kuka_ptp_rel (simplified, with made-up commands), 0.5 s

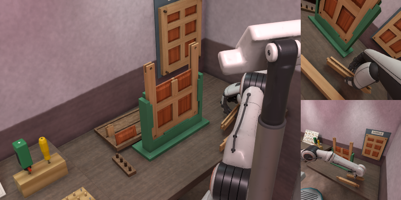R joints 79 59 57 19 77 -122, 332 -669 63, -1 0 -100, 100 6 -1, 17, tips 24 47 178, 30 87 177, 5 84 175, -14 57 94, -30 56 84. Torso joints 430. Base. Camera -205 745 1133, 49 -67 -55, -83 -56 -5

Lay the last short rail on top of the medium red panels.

PTP_REL {A1 -2.24, A2 -13.87, A3 8.69, A4 -4.48, A5 2.48, A6 7.12}
GRIP(2.8)
